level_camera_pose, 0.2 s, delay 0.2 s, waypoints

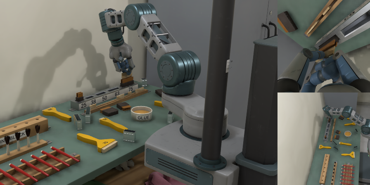R -47 516 1799, 24 91 33, -77 -3 64, 0, tips 0 -9 157, -15 0 128, 0 10 157, 23 0 97. Base. Camera 615, 1 33 95, 100 -2 0
R488629700524591533423497564000t500500500i500500500m500500500r500500500 B500500500

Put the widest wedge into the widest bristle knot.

R488631700523591533423497564000t500506497i497500497m500492496r501500502
